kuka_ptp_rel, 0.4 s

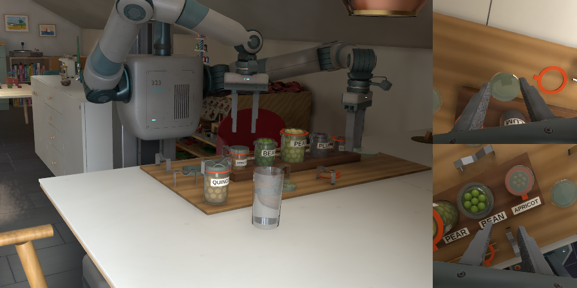R joints 130 3 -112 101 -52 69 114, 484 80 879, 1 -1 -100, -52 -85 0, 46. L joints 114 49 -110 87 105 -89 -122, 652 377 835, 1 0 -100, 38 -92 0, 55. Torso joints 461. Base. Camera 1633 -708 1171, -83 50 -24, 51 86 3

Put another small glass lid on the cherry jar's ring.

R: PTP_REL {A1 -2.54, A2 -8.98, A3 4.29, A4 3.76, A5 -4.24, A6 -4.43, A7 -4.72}
R: GRIP(24.0)
L: PTP_REL {A1 5.09, A2 7.63, A3 -0.25, A4 9.20, A5 0.42, A6 -3.73, A7 12.59}
L: GRIP(44.8)
